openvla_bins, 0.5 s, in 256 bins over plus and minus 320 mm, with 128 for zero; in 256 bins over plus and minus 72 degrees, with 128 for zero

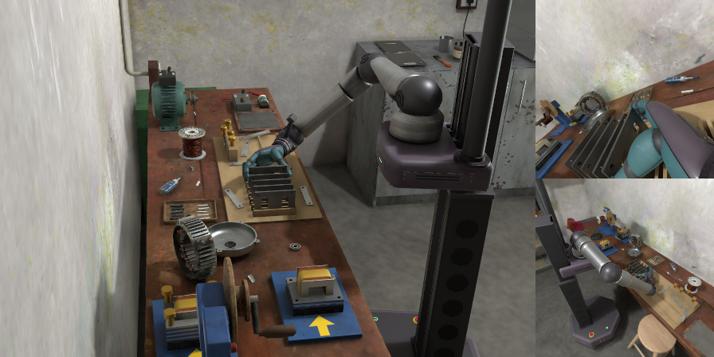R 2 -16 2012, 13 69 -71, -98 -2 -20, 96, tips 14 -18 119, 20 116 118, 4 111 121, -12 111 119, -28 108 99. Base. Camera 994, 2 -89 -46

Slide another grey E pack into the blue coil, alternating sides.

125 115 133 140 128 129 255 128 127 128 128 127 128 128 128 128 128 126 129 128 128 128 128 128 128
